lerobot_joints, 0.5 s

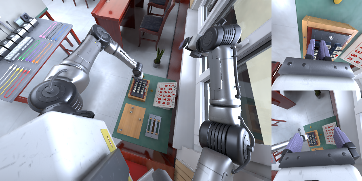R joints 79 -12 -59 57 56 -77 28, 633 206 517, 35 45 -82, 57 -80 -19, 94. L joints 73 56 -124 91 75 -43 -93, 431 394 109, 0 0 -100, 66 -75 0, 16. Torso joints 511. Base. Head 57 68. Camera 191 48 875, 20 31 -93, 84 -54 0
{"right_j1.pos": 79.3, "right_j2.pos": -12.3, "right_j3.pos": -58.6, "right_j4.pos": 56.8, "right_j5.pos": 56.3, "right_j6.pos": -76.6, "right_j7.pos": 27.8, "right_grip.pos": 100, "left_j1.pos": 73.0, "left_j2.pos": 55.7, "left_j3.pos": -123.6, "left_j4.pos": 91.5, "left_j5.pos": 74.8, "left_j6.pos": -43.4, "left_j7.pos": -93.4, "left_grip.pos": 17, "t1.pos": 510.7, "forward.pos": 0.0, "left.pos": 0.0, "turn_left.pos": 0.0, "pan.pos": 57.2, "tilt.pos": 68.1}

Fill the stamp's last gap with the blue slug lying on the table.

{"right_j1.pos": 79.3, "right_j2.pos": -12.2, "right_j3.pos": -58.6, "right_j4.pos": 56.8, "right_j5.pos": 56.3, "right_j6.pos": -76.6, "right_j7.pos": 27.8, "right_grip.pos": 100, "left_j1.pos": 71.2, "left_j2.pos": 56.2, "left_j3.pos": -121.6, "left_j4.pos": 88.3, "left_j5.pos": 84.2, "left_j6.pos": -40.7, "left_j7.pos": -103.4, "left_grip.pos": 8, "t1.pos": 510.7, "forward.pos": -0.1, "left.pos": -0.1, "turn_left.pos": 0.0, "pan.pos": 57.2, "tilt.pos": 68.1}
